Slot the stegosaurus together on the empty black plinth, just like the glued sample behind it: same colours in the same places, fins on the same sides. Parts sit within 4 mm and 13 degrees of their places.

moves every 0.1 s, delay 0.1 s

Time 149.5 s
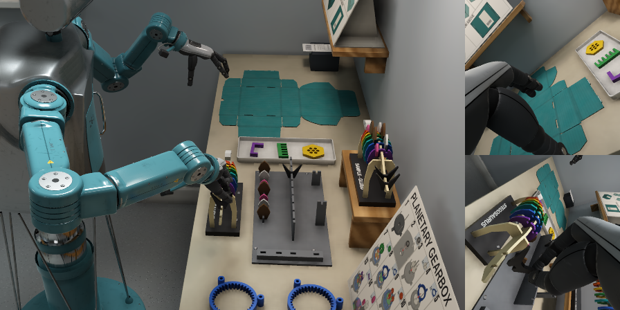C533 R498712531543590506507490599000t515539623i517554625m506545563e423660462 L482704681520598502403520489096t515512623i521394624m504394625e402711702

hold
hold
hold
R500502500501503501500
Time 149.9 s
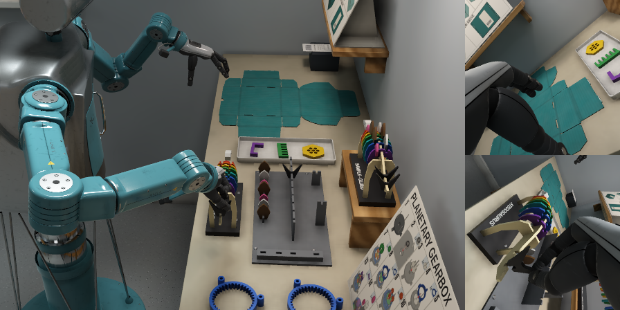C533 R499714531543590506507490599000t515539623i517554625m506545563e423660462 L482704681520598502403520489096t515512623i521394624m504394625e402711702

R500504500503505501500
R500506500
R500506499
R500507500
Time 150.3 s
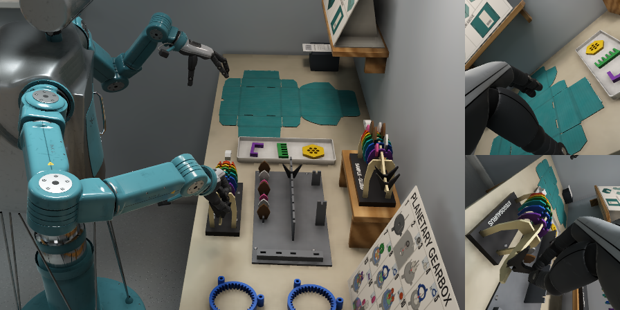C533 R499716531542590507512487598000t515539623i517554625m506545563e423660462 L482704681520598502403520489096t515512623i521394624m504394625e402711702

R500507500
R500505500
hold
hold
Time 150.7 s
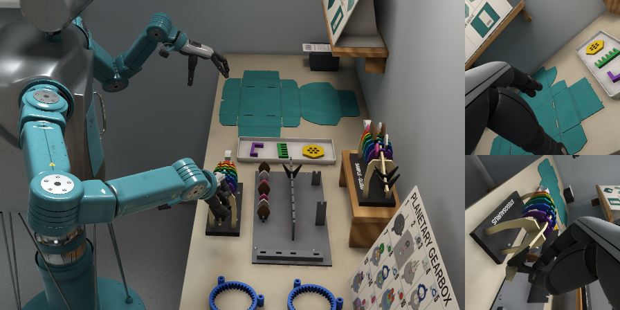C533 R499718531542590507512487599000t515539623i517554625m506545563e423661462 L482704681520598502403520489096t515512623i521394624m504394625e402711702

Rt502508497
hold
hold
hold
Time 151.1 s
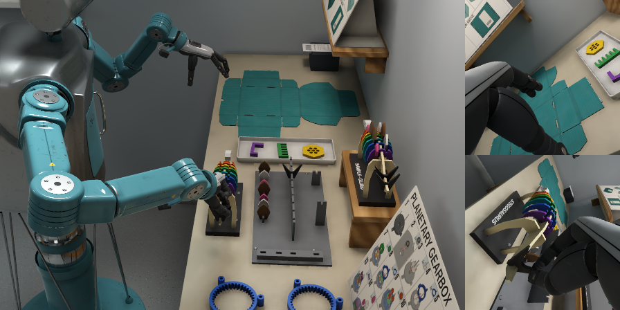C533 R499718531542590507512487599000t516539623i517554625m506545563e423661462 L482704681520598502403520489096t515512623i521394624m504394625e402711702

R500501500500499500500
R500502500
R500503500499499501500
R500503500
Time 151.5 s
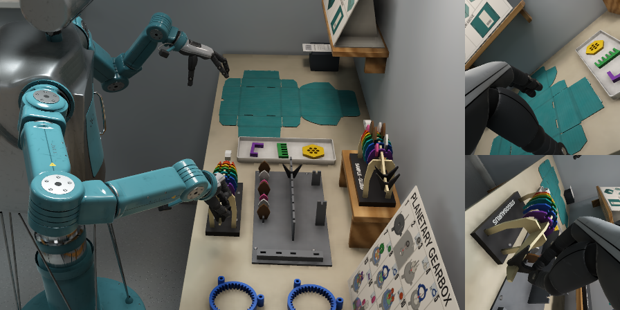C533 R498719531542591507511488599000t516539623i517554625m506545563e423661462 L482704681520598502403520489096t515512623i521394624m504394625e402711702

hold
hold
hold
Rt501504499i500496499
Rt500499500i500499500
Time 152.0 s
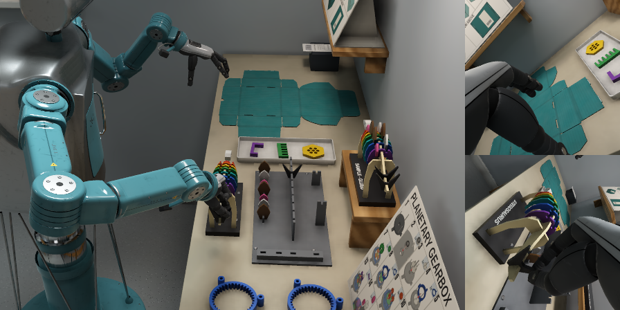C533 R499719531541591506510488599000t516539623i517554625m506545563e424661462 L482704681520598502403520489096t515512623i521394624m504394625e402711702

Ri500501500
Rt500498500i500501500
Ri500502500
hold
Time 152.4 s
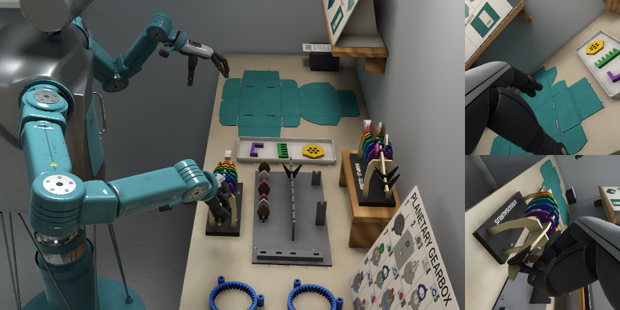C533 R499719531541591506510488599000t515536624i517556625m506545563e424661462 L482704681520598502403520489096t515512623i521394624m504394625e402711702

hold
Rt500499500i499502500m500500502
R500495500t500498500i499503500m500499507
R500485500m500500505
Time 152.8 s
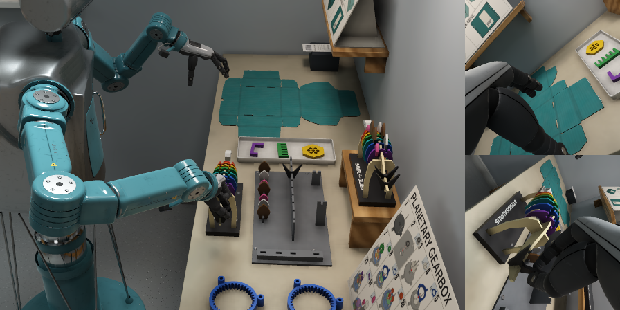C533 R499719531541591506510488599000t515536624i516557625m506545564e423661462 L482704681520598502403520489096t515512623i521394624m504394625e402711702

R503472503t500498501m500500503
R507460509i500501501m500498504
R515465521t500498500i499502500m500498504e521493508
R525484534500499499500t500498500m500499504
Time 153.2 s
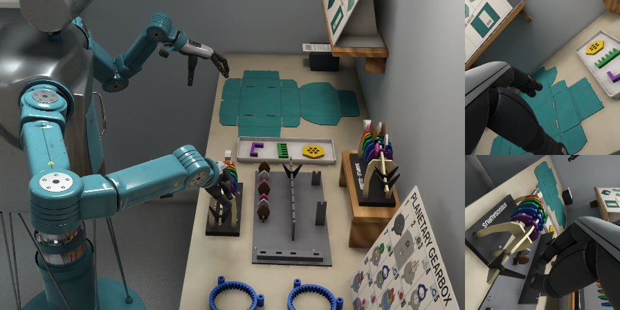C533 R501706534541591507510488599003t515533624i516560626m506543570e427659463 L482704681520598502403520489096t515512623i521394624m504394625e402711702

R532502542
R533512545
R533514545499500500500m500501501
R533514545m500501501
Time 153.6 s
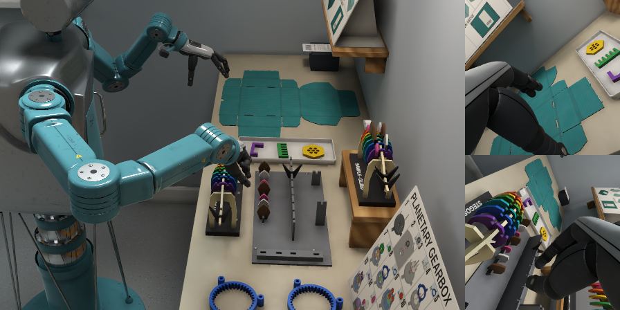C533 R514707551542591507509489599005t515532624i515561625m506543573e447661475 L482704681520598502403520489096t515512623i521394624m504394625e402711702

R533514545500499499500e539507541
R533515545e535506543
R534515545
R534515545499500499500
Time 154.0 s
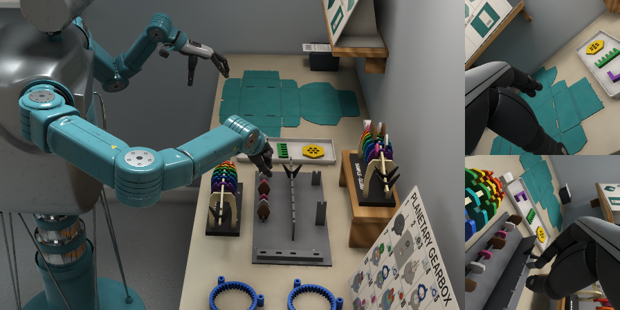C533 R530714572542591506508489599005t515532624i515562625m506543574e462664493 L482704681520598502403520489096t515512623i521394624m504394625e402711702

R534514545
R533514544
R528515537500499499500
R519515525
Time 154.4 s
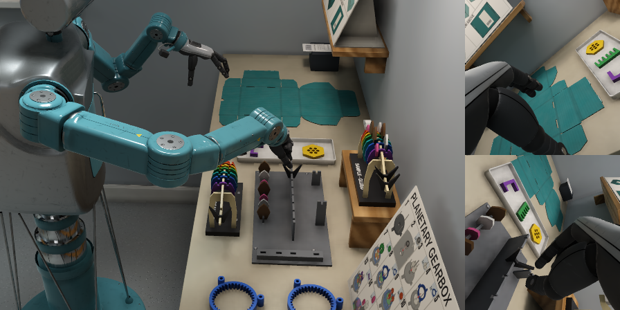C533 R543718588542591506508490599005t515532624i515562625m506543574e471669516 L482704681520598502403520489096t515512623i521394624m504394625e402711702

R510512513
R504506504
hold
hold
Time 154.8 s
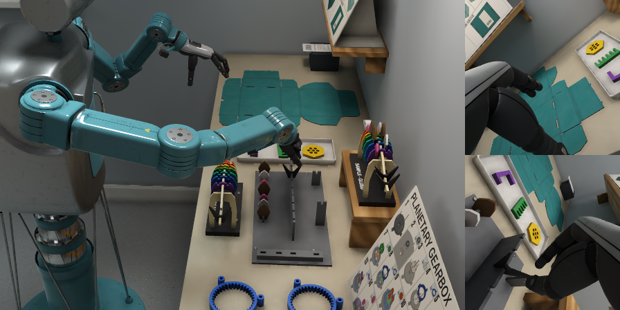C533 R546722593542590506507490599005t515532624i515562625m506543574e472671521 L482704681520598502403520489096t515512623i521394624m504394625e402711702

hold
R500506500
R501513500500500499500
R501516500
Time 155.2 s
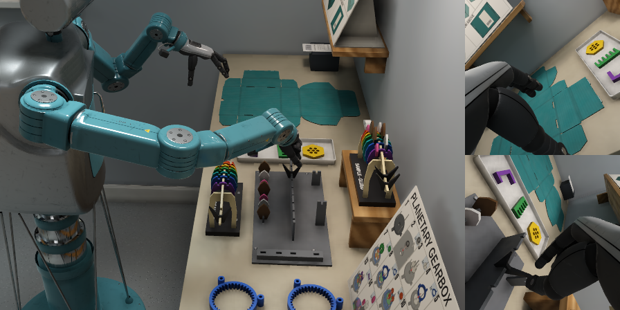C533 R547725592543590506507490599005t515532624i515562625m506543574e472673522 L482704681520598502403520489096t515512623i521394624m504394625e402711702

R500514500
R500509500
R500503500
hold
